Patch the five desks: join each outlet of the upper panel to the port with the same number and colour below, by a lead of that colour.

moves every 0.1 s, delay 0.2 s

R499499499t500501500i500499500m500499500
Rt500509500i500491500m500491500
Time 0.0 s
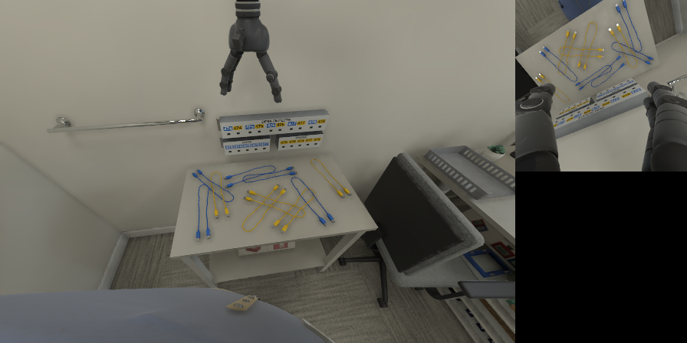C547 R499555392500600500408500538152t500408677i515590678m485590678e578455312 E522546

R499500499t500512500i500488500m500488500
Rt500511499i500489499m500489499
Rt500508499i500490499m500490499
Rt500507500i500489500m500489500
Rt500506500i500488500m500488500
Rt500506500i500488500m500488500
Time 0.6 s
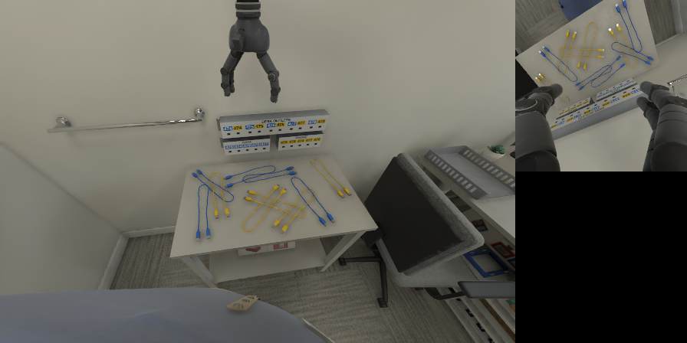C547 R499555392500600500408500538128t500423676i515574678m485574678e578455312 E522546

Rt500507500i500488500m500488500
Rt500508500i500488500m500488500
Rt500508500i500488500m500488500
Rt500509500i500488500m500488500
Rt500509500i500488500m500488500
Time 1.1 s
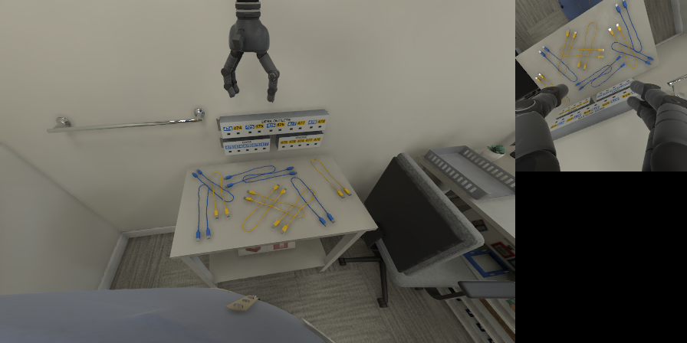C547 R499555392500600500408500538099t500434677i515556678m485556678e578455312 E522546

Rt500510500i500488500m500488500
Rt500510500i500488500m500488500
Rt500510500i500488500m500488500
Rt500512500i500488500m500488500
Rt500512500i500488500m500488500
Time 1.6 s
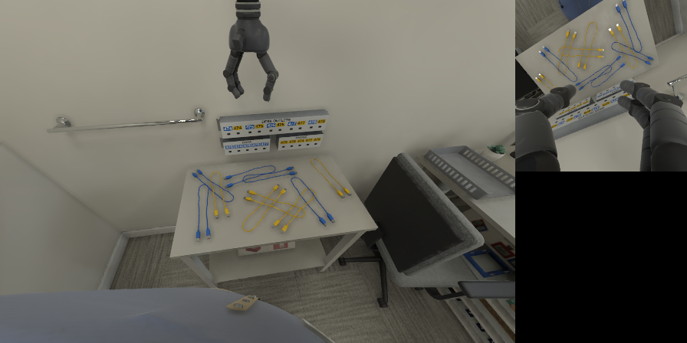C547 R499555392500600500408500538067t500448677i515538678m485538678e578455312 E522546

Rt500512500i500494500m500494500
Rt500512500i500495500m500495500
Rt500512500i500496500m500496500
Rt500512500
Rt500510497i500491498m500491498
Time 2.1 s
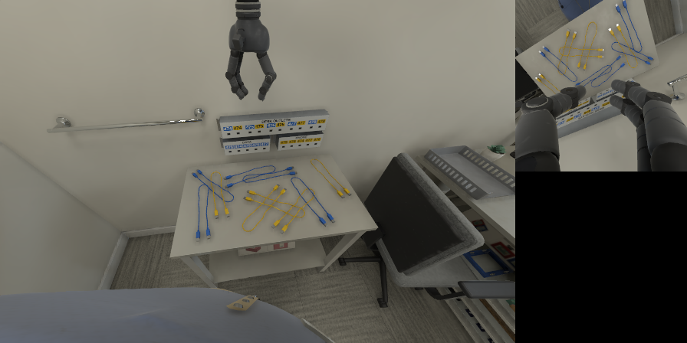C547 R499555392500600500408500538037t500466677i515525678m485525678e578455312 E522546

Rt500503500i500499500m500499500
Rt500508497i500494498m500494498
Rt500500501i500503501m500503501
Rt500499501
hold
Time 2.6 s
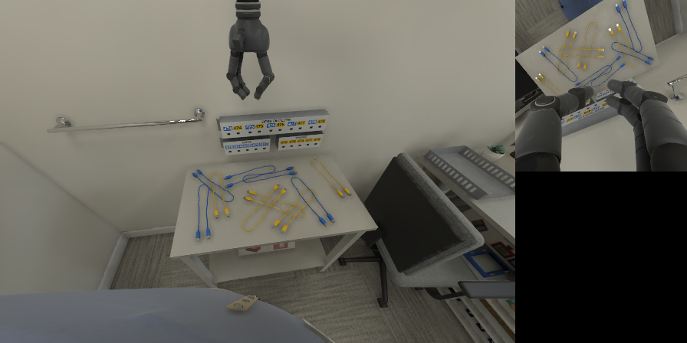C547 R499555392500600500408500538018t500479675i515519677m485519677e578455312 E522546

hold
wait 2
R498498498
R497498498
hold
hold
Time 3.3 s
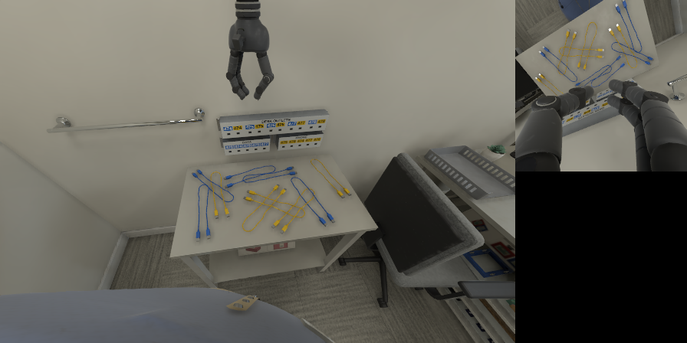C547 R499555391500600500408500538023t500476677i515522678m485522678e578455312 E522546

hold
B500500501
B497501508
B492502522
B487502536
B483502549
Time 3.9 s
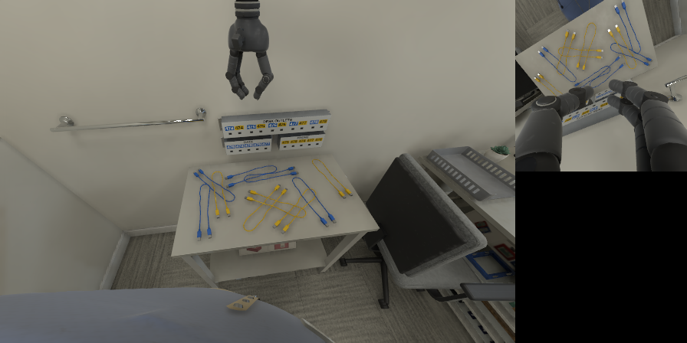C547 R499555391500600500408500538023t500476677i515522678m485522678e577455312 E522546

B479503559
B476504568
B474504573
B474504576
B474504574
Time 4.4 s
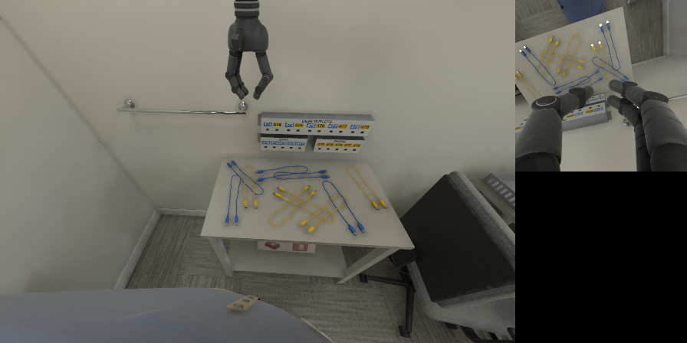C547 R499555391500600500408500538023t500476677i515522678m485522678e578455312 E522546

B476504569
B478504562
B482503552
B486502540
B491502525
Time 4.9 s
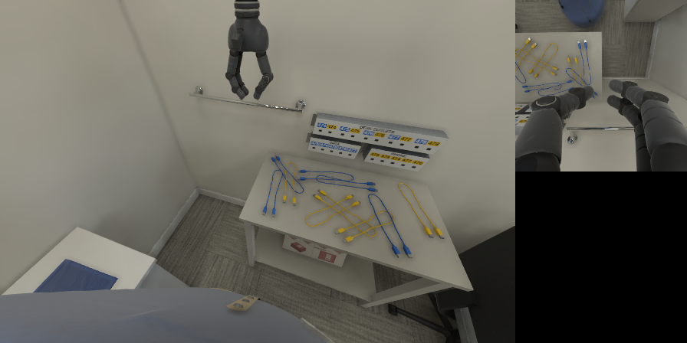C547 R499555392501600500408500538023t500476677i515522678m485522678e578455312 E522546

B496501511
hold
hold
hold
hold
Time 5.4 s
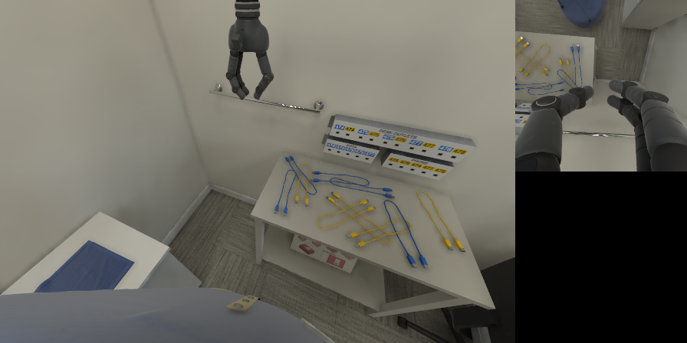C547 R499555392500600500408500538023t500476677i515522678m485522678e578455312 E522546

hold
hold
hold
R499499499
R499496499
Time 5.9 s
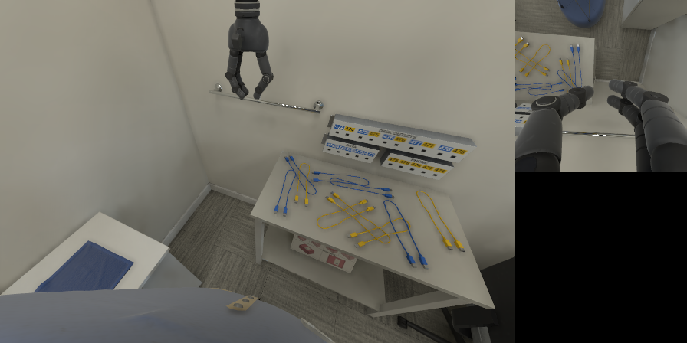C547 R499555392500600500408500538023t500476677i515522678m485522678e578455312 E522546

R499491499e499494502
R499486499e500487502
R498481499e500482503
R498477499e499480502
R499472499e498478500
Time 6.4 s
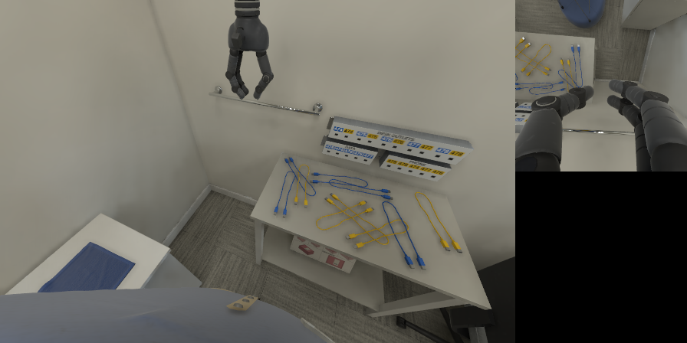C547 R499555391500600500408500538023t500476677i515522678m485522678e578455312 E522546

R499473499e498479500
R499476499e499480501
R499478499e499480502
R499479499e500481502
R499478499e499481502
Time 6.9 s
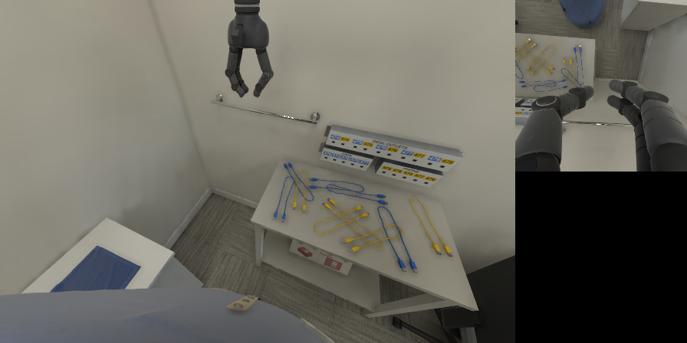C547 R499553391500600500408500538023t500476677i515522678m485522678e577454311 E522546

R499478499e499481502
R499478499e499481502
R498479498e499481502
R498479498e499481502
R499478499e499481502
